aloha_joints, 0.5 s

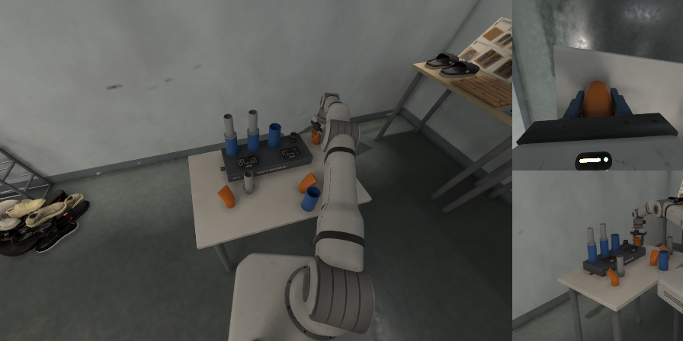R joints 10 77 35 0 68 48, 807 -126 27, 0 0 -100, -85 -53 0, 49. Torso joints 448. Base. Camera -1 155 753, 62 4 -79, 6 -100 0
[0.167, 1.342, 0.607, 0.003, 1.188, 0.841, 0.44, 0.448, 0.000, 0.000, 0.000]

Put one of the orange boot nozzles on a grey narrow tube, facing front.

[0.168, 1.311, 0.618, 0.003, 1.208, 0.841, 0.39, 0.448, 0.000, 0.000, 0.000]
